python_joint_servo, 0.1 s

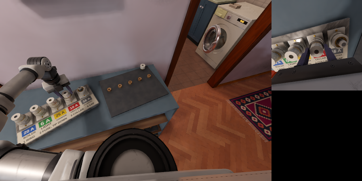R joints -88 98 100 89 82 80 -33, 643 392 885, 0 1 -100, 54 -84 0, 48. Torso joints 640. Base. Camera 244 -5 1422, 60 -4 -80, -6 -100 0
arm.servo_j([-1.535, 1.709, 1.742, 1.558, 1.433, 1.403, -0.573])
arm.gripper.move(0.048)
torso.move(0.640)
base.move(0.000, 0.000, 0.000)

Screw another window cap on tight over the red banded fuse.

arm.servo_j([-1.531, 1.714, 1.752, 1.551, 1.426, 1.398, -1.082])
torso.move(0.641)
